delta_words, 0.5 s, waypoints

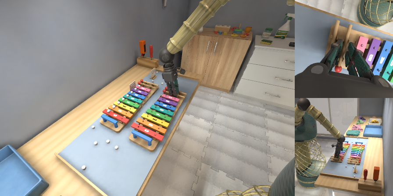R 142 516 670, 23 96 -14, -52 0 -85, 19. Base. Camera 581, -3 64 77, 100 5 0

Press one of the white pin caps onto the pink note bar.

R left 13 up 38 away 37 tipaway 2 ccw 1 tipleft 3
